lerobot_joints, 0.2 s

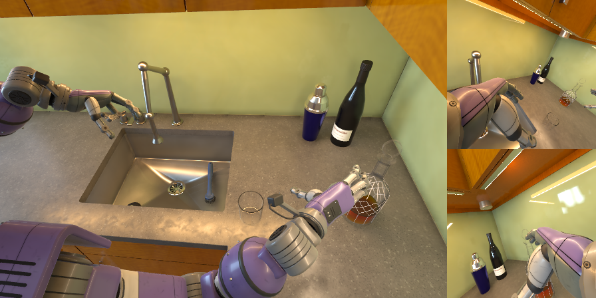R joints 29 26 70 112 37 -71 26, 345 -650 1190, 88 -3 -48, 17 -91 37, 96, tips 15 -27 114, 21 122 114, 4 122 115, -13 123 111. L joints 98 20 -58 104 78 -67 79, 426 -142 1279, -32 -67 -67, -93 35 9, 78, tips 15 0 125, 24 -93 126, 6 -93 125, -10 -40 66. Torso joints 509. Camera -63 -486 1690, 70 12 -70, 11 -99 -6
{"right_j1.pos": 29.1, "right_j2.pos": 26.3, "right_j3.pos": 70.4, "right_j4.pos": 112.0, "right_j5.pos": 37.4, "right_j6.pos": -70.9, "right_j7.pos": 26.4, "right_grip.pos": 100, "right_thumb_x.pos": 14.6, "right_thumb_y.pos": -27.3, "right_thumb_z.pos": 113.9, "right_index_x.pos": 21.0, "right_index_y.pos": 122.0, "right_index_z.pos": 113.9, "right_middle_x.pos": 3.8, "right_middle_y.pos": 122.2, "right_middle_z.pos": 114.8, "right_ring_x.pos": -12.6, "right_ring_y.pos": 123.1, "right_ring_z.pos": 110.9, "left_j1.pos": 98.0, "left_j2.pos": 20.4, "left_j3.pos": -58.3, "left_j4.pos": 104.1, "left_j5.pos": 78.3, "left_j6.pos": -67.5, "left_j7.pos": 79.2, "left_grip.pos": 81, "left_thumb_x.pos": 15.1, "left_thumb_y.pos": 0.0, "left_thumb_z.pos": 124.7, "left_index_x.pos": 23.9, "left_index_y.pos": -93.4, "left_index_z.pos": 125.5, "left_middle_x.pos": 6.0, "left_middle_y.pos": -92.9, "left_middle_z.pos": 125.3, "left_ring_x.pos": -10.1, "left_ring_y.pos": -40.2, "left_ring_z.pos": 66.5, "t1.pos": 509.1}

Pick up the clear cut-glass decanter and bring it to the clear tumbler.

{"right_j1.pos": 31.3, "right_j2.pos": 21.6, "right_j3.pos": 72.8, "right_j4.pos": 109.6, "right_j5.pos": 34.4, "right_j6.pos": -63.9, "right_j7.pos": 27.6, "right_grip.pos": 100, "right_thumb_x.pos": 15.1, "right_thumb_y.pos": -28.4, "right_thumb_z.pos": 112.9, "right_index_x.pos": 21.0, "right_index_y.pos": 121.5, "right_index_z.pos": 113.7, "right_middle_x.pos": 3.9, "right_middle_y.pos": 122.3, "right_middle_z.pos": 114.6, "right_ring_x.pos": -12.6, "right_ring_y.pos": 123.1, "right_ring_z.pos": 110.9, "left_j1.pos": 94.4, "left_j2.pos": 19.5, "left_j3.pos": -57.4, "left_j4.pos": 104.5, "left_j5.pos": 77.8, "left_j6.pos": -63.1, "left_j7.pos": 79.4, "left_grip.pos": 82, "left_thumb_x.pos": 14.8, "left_thumb_y.pos": 0.9, "left_thumb_z.pos": 124.6, "left_index_x.pos": 23.9, "left_index_y.pos": -93.6, "left_index_z.pos": 125.5, "left_middle_x.pos": 6.1, "left_middle_y.pos": -93.1, "left_middle_z.pos": 125.3, "left_ring_x.pos": -10.1, "left_ring_y.pos": -40.4, "left_ring_z.pos": 65.9, "t1.pos": 509.1}
